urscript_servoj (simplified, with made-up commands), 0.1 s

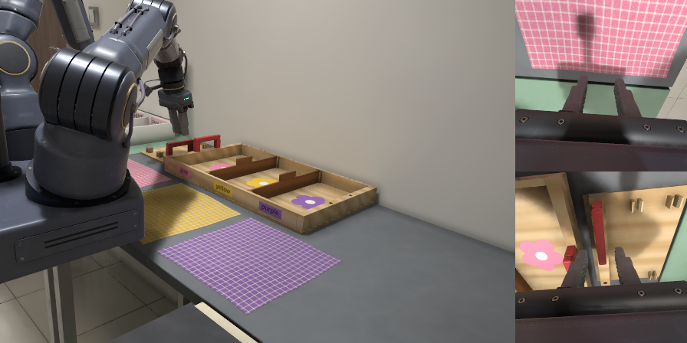R joints -45 85 -2 36 -22 66 53, 537 244 884, 20 0 -98, 0 100 0, 36. L joints 2 24 -29 130 -35 19 95, 301 356 854, 0 10 -100, -100 0 0, 36. Torso joints 533. Base. Camera -217 -819 1192, 68 66 -31, 71 -70 6
right: servoj([-0.7876, 1.4914, -0.0343, 0.6211, -0.3890, 1.1592, 0.9245])
right: rq_move(171)
left: servoj([0.0416, 0.4248, -0.5115, 2.2768, -0.6168, 0.3288, 1.6499])
left: rq_move(172)
set_torso([0.533])
set_base([0.000, 0.000, 0.0000])

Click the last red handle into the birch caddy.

right: servoj([-0.7880, 1.5050, -0.0424, 0.6789, -0.3931, 1.0929, 0.9499])
set_base([0.000, 0.000, 0.0003])
